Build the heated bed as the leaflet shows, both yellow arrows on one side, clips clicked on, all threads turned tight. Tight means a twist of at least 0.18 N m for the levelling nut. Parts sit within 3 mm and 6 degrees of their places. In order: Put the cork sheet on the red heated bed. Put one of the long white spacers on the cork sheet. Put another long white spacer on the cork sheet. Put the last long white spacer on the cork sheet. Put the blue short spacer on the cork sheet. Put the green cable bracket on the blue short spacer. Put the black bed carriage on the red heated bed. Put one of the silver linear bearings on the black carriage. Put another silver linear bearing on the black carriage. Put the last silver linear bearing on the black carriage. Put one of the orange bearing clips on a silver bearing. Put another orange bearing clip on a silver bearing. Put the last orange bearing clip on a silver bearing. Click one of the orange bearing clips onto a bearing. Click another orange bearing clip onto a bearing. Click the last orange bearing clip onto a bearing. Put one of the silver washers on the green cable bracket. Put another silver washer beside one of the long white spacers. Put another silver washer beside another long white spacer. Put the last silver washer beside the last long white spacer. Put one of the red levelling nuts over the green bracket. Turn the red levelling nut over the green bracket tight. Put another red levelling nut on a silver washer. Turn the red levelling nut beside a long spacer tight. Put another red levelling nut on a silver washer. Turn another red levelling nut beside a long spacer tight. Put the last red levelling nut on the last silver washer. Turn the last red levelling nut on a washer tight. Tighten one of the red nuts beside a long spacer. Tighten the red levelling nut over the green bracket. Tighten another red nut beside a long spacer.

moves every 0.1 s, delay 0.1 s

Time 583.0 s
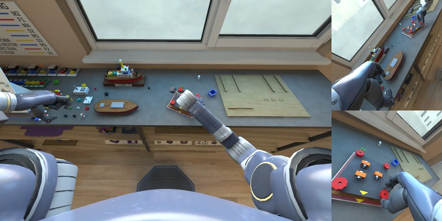C558 R538644345499600501571500571026t513526624i523567625m506566625r490541556l478542551e576620278 L395600310501600500452500412021t517478607i517428608m506457574r490460566l479461560e384592226 E500557

R501496499500488499500t501497500i500504500m500504500
R501498500500467499500i500502500m500504500r500500501l500500501e523501480
R501499499500451500500m500503500r500498503l500500503
R502500498500445500500t501499500i500501500r500499505l500499503e537494469
R501500498500444500500l501498505
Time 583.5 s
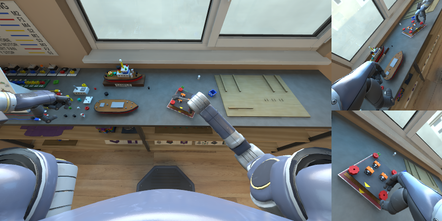C558 R538643345500600500514500599033t514523624i523570625m506571625r490540559l478541553e588619267 L395600310501600500452500412021t517478607i517428608m506457574r490460566l479461560e384592226 E500557

R501500499500444500500r500502505l500499503
R501500499500445500500r500501504e539467501
R501499499500447500500r500500504l500500502
R502499500500449501500r500500502
R501499500500449501500r500500502
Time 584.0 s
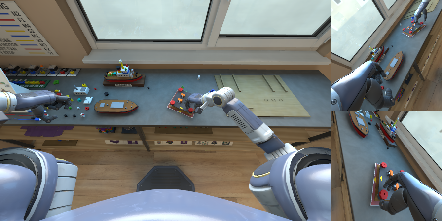C558 R538644345501600500430501572033t515523624i523571625m506571625r490541565l478540557e604606267 L395600310501600500452500412021t517478607i517428608m506457574r490460566l479461560e384592226 E500557

R501498500501449501500r500500501l501500501
R500499500500447501500
R500499500500445501500
R499499500500445501500l500499501
R499499499501445500500e472477547
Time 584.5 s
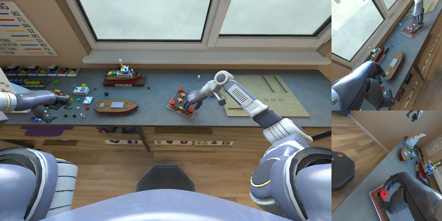C558 R538644345500600500402500481033t515523624i523571625m506571625r490541566l479540558e603595285 L395600310500600500452500412021t517478607i517428608m506457574r490460566l479461560e384592226 E500557

R500499499501444500500
R501499499500448500500t500504500i500497500m500496500
R500502499500467500500t500505500
R501505499500487500500i500496500m500496500
R502504498500498500500t500503500i500497500m500497500e498497502
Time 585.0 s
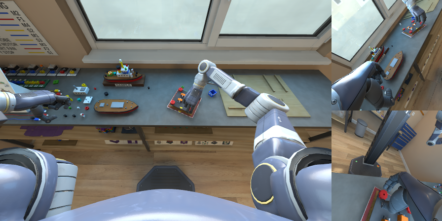C558 R538644345499600500447500415026t515526624i523568625m506567625r490541566l478539559e587585305 L395600310501600500452500412021t517478607i517428608m506457574r490460566l479461560e384592225 E500557

R501501498500505500500t500501500i500501500m500499500
R501500499501525499500t501506499i500499500m500498500r500500498l501500499
R501500499500545500500t501508498m500498499r500500497l501500497
R501500499500554501500t501506498i500499500e535521460
R501500498500556500500t502506499i500499500r500500497l501500497
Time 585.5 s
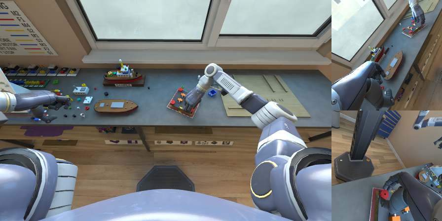C558 R538645345500600500411500455024t514528624i524568625m506567625r490540564l479539557e597591294 L395600310501600500452500412021t517478607i517428608m506457574r490460566l479461560e384592225 E500557

R501499498500557500500t502507498i500498499m500497498r500500497l501500498
R501499499500556501500t502508498i500497499m500496498l500500498e520520453
R500499499500553501500t502509498i499496499m500495498r500500497l500500498
R500499499501550500500l500500498
R500499499501549500500t503509498i499495499m499494499r500501497l500501498
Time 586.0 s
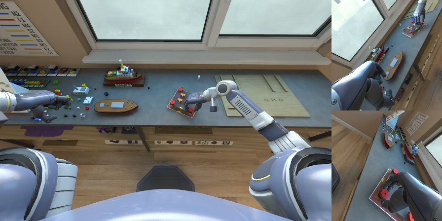C558 R538645345501600500414501551024t514529624i523568625m507567624r490540560l479539554e607601272 L395600310500600500452500412021t517478607i517428608m506457574r490460566l479461560e384592226 E500557

R500499499501549501500
R499499499501550501500r500501498l500501499
R499499500500553500500
R500498500500545500500t502505499i500498499m500498499
R501497500501525500500t501501500i500501500m500501500r500500501
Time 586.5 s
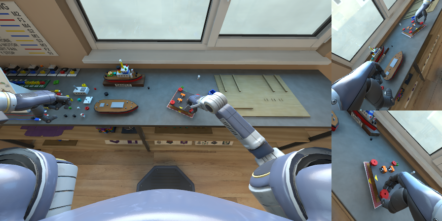C558 R538645345500600500487500599023t513528624i524567625m506566625r490541557l479540552e595615265 L395600310500600500452500412021t517478607i517428608m506457574r490460566l479461560e384592226 E500557

R500496500501508500500t501499500i500502500m500502500
R500493499t501498500i500503500m500504500
R501493499499490500500t501497499i500505500m500505500e511491505
R500497499499471499500t500496500i500503500r500499501l500500502e524481502
R501499499500458499500t501496500m500503500r500499504l500500503
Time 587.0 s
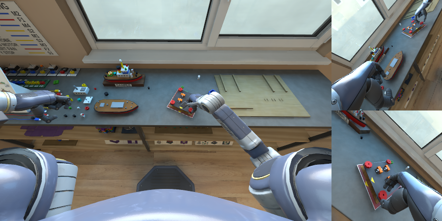C558 R538642345500600500475500597032t514524624i524572625m506571625r491541558l479540552e598612266 L395600310501600500452500412021t517478607i517428608m506457574r490460566l479461560e384592226 E500557

R502499499500453500500t501497501i500501501l500499503
R502500499500452501500r500499503l501498503
R501500500500453501500m501501500r500500502l501498503
R500499500500453501500r500500502
R500498500500453501500r500500502l500500502
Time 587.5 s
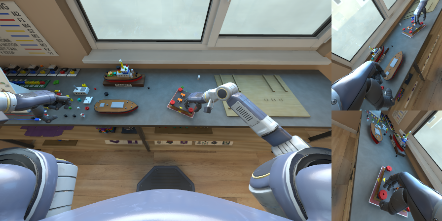C558 R538643345501600500409501543036t514521625i524573626m506573625r491540563l479538557e608598274 L395600310500600500452500412021t517478607i517428608m506457574r490460566l479461560e384592226 E500557

R500498499501461501500r500500502
R500499499501480501500
Rr499500502l500501501
hold
R500499499500500500500
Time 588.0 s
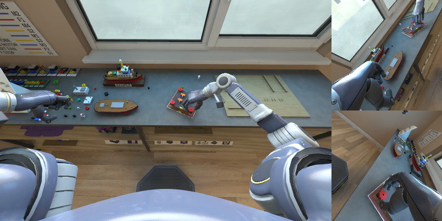C558 R538642345500600500400499508036t514521625i524573626m507573625r490540566l479539559e605595281 L395600310500600500452500412021t517478607i517428608m506457574r490460566l479461560e384592226 E500557

hold
hold
R500503499500497500500
R500506498500495500500t501501500i500499500
R500507498500495500500m500498501
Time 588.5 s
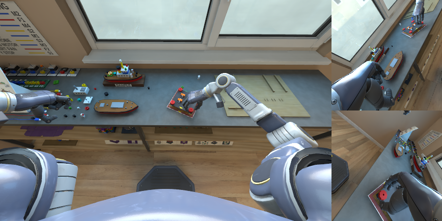C558 R538644345500600500400500504036t515521625i524572626m507573625r490540566l479539559e605595282 L395600310500600500452500412021t517478607i517428608m506457574r490460566l479461560e384592226 E500557

R501506499t500503500i500496500m500497501
R501504499500499500500t500504499i500497499m500499500r500501499
R500502499t500509498i499495499m500497499r500501498l500500498
Rt500502500i500499500r500501500l501500500
Rt500504499i500498500m500496499r500500499l500500499
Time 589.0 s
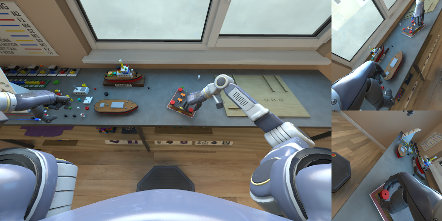C558 R538646345500600500400500502027t515526624i523568625m507570625r490541565l479539558e604596282 L395600310500600500452500412021t517478607i517428608m506457574r490460566l479461560e384592226 E500557

Rt501507498i500497499m500496499r500500497l500500498
Rt501506498i500497499r500500497l501500497
R500500499t500506499r500500497
Rt500507499i500497500m500498500r500500497l501501498
Rl500500498
Rt500508499m500497500r500500497l500500498
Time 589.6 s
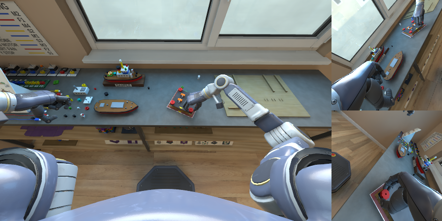C558 R538646345500600500400500502025t515527624i524566625m507567624r490540562l479539555e604596282 L395600310500600500452500412021t517478607i517428608m506457574r490460566l479461560e384592226 E500557

R500501499500502500500t500509498i499496499m499496499r500501497l500500498
R500501499500503500500l500501498
R500501499500506500500t501511498i499495499m500495499r500501498l500501498
R500502500500515500500r500501498e506503489
R501501500500525500500l500501499
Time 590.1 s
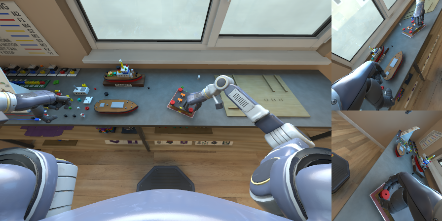C558 R538646345500600500400500510023t515527624i523565625m506566625r490541558l478541552e605597280 L395600310500600500452500412021t517478607i517428608m506457574r490460566l479461560e384592226 E500557

R501501499500530500500t502511497i500497499r500501499
R500501499500531500500
R500501500500530500500
R500500500500528500500t506510498i499496499m499495498r499501499
R500500500501518500500
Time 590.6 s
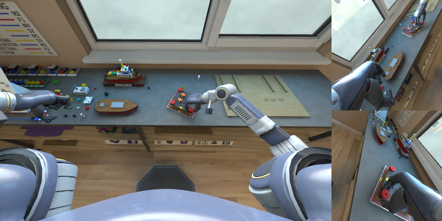C558 R538646345500600500417500555022t512528624i524565625m507566625r490542556l478541551e607601271 L395599310500600500452500412021t517478607i517428608m506457574r490460566l479461560e384592226 E500557

Re501500497
hold
R500500499
R500500499500502500500t507511498
R500500499500510500500
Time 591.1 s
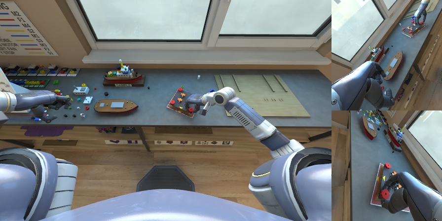C558 R538646345500600501426500568023t512528624i524565625m506565625r489543556l478541551e607602269 L395600310500600500452500412021t517478607i517428608m506457574r490460566l479461560e384592226 E500557

R500500499500519500500
R500500498500523500500
R499500498500522501500
R499500498500514501500t508510498i498494499m500497499
hold
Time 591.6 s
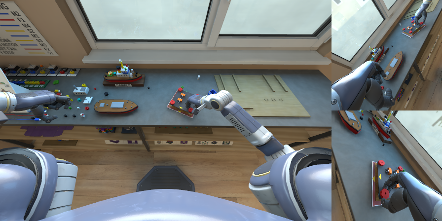C558 R538646345500600501453499588022t512528624i524566625m506564624r489543556l478541551e603609265 L395600310500600500452500412021t517478607i517428608m506457574r490460566l479461560e384592226 E500557

hold
hold
R500500499500509500500t504513496i499493498m500496498
R500500499500517500500t504521493i498489497m500492497r500500501
R500500499500520500500t504524491i498488496m500490496e487511501
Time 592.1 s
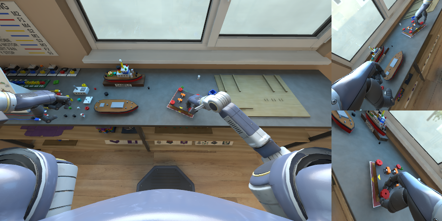C558 R538646345500600500462499593022t516528624i524565625m506565624r489543556l478541551e600612264 L395600310500600500452500412021t517478607i517428608m506457574r490460566l479461560e384592226 E500557

R500500500500521500500t505525491i498487496m500489496r500501500
R501500500500521500500
R501499500500520500500t507525491r500500499
R501499500500520499500
R501500499500519499500t508524492
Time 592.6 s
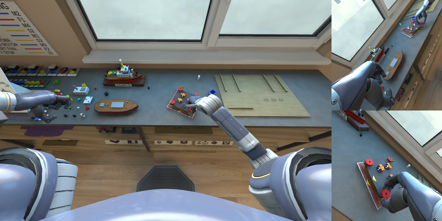C558 R538646345500600500499500600021t514528624i524564625m506565624r490543556l478541551e592617265 L395599310501600500452500412021t517478607i517428608m506457574r490460566l479461560e384592226 E500557

R501500499500513500500t508522493i498489497m500490497
Rt508521493i498490497
Rt508520494i498491497m500491497
Rt508518495
R501500500500499500500t506513497i498494499m499494498
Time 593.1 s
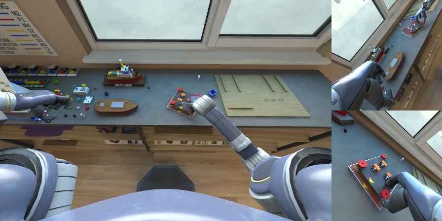C558 R538646345500600501513499599022t514528624i524564625m507566625r490543556l478541551e589619266 L395600310501600500452500412021t517478607i517428608m506457574r490460566l479461560e384592226 E500557

R501499499500494500500t502505499i499498499m500498499
R502499499500489500500t500499500i500501500m500501500e511494498
R501497499500490500500t500498500i500502500m500502500
R501495499500495500500t500500499i500501500m500501500
R501491499500498500500t500499500i500501500m500502500
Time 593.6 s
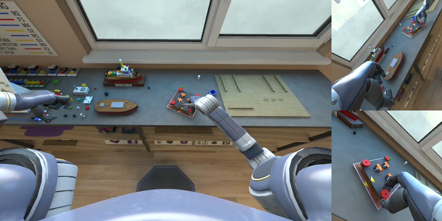C558 R538645345500600500500500600026t514526624i524567625m506567625r490543556l478541551e592617265 L395599310501600500452500412021t517478607i517428608m506457574r490460566l479461560e384592226 E500557

R500489499500498500500t500494500i500506500m500506500r500499501l500499501
R500492499i500507500m500505500r500500503l501498503
Rt501496500i500505500r500499504l501498505
Rr500498507
Ri499500500
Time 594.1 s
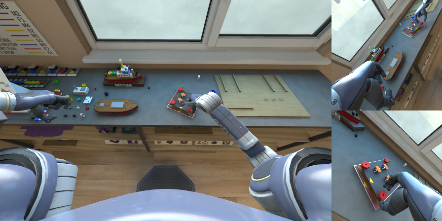C558 R538642345500600500498500600037t514521624i524573625m506572625r490542560l479539555e593615267 L395599310501600500452500412021t517478607i517428608m506457574r490460566l479461560e384592226 E500557

Rr500499504l500500502
R500500499500499500500r500500502
R500500499500496501500r500500502l500500502
R501500500500484501500
R501499500500472500500l501500502
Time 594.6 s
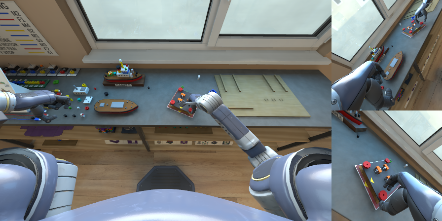C558 R538642345500600500487500599037t515521624i523573625m506572625r490540566l478539558e596614266 L395599310501600500452500412021t517478607i517428608m506457574r490460566l479461560e384592226 E500557

R501499499500466500500e525478500
R501500499500468500500
R501502499501480500500
R500505499
R500507499500498501500t501507499i500497499m500497499r500500499
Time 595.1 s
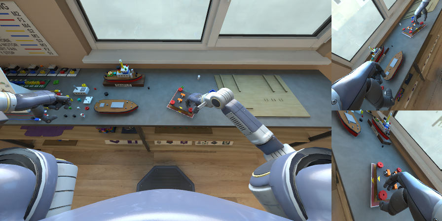C558 R538643345500600500447500585037t515521624i523573625m506572625r490540566l479539559e603607266 L395600310500600500452500412021t517478607i517428608m506457574r490460566l479461560e384592226 E500557

R500506499500498501500t500503500i500497500m500497500r501500500
R501504499500499500500t500504500i500498500m500499500r500500499
R501502499t501511498i500495499m500495499r500500498l500500498
Rt500501500i500499500m500499500r499500500l500500501
R500500499t501509498i500495499m500495499r500500499l500500499
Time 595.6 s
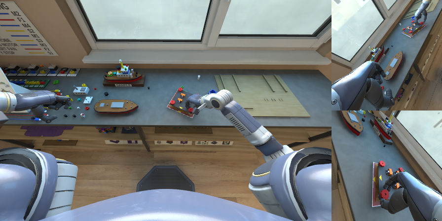C558 R538646345500600500445500584025t515527624i523568624m506568624r490540565l479539558e603608266 L395600310500600500452500412021t517478607i517428608m506457574r490460566l479461560e384592226 E500557

Rt502517495i499493499m499493498r500500497l500500498
Rt502522493i499490498m499491497r500500497l501500497
R500500500r500500497
R500500500500501500500t502522493i499490498m500490497r500500497l501501498
R500501500500502500500t502523493l501501498
